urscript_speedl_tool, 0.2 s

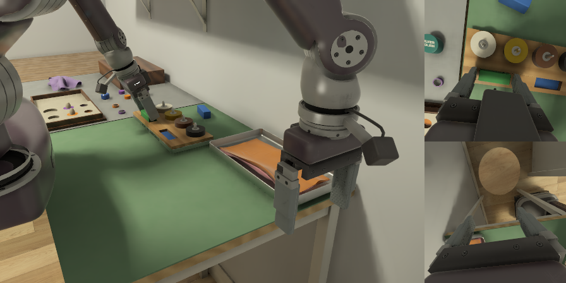R 138 289 393, 0 100 1, -86 1 -51, 94. L -192 354 965, 32 93 18, 50 0 -87, 80. Base. Camera 398, 0 43 90, 100 1 0

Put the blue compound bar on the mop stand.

speedl(in_tool([0.000, 0.000, 0.000, 0.00, 0.00, 0.00]), a=5) # right
rq_move(1) # right
speedl(in_tool([0.074, 0.006, -0.080, -0.02, 0.00, 0.04]), a=5) # left
rq_move(38) # left
set_base([0.000, 0.000, 0.00])
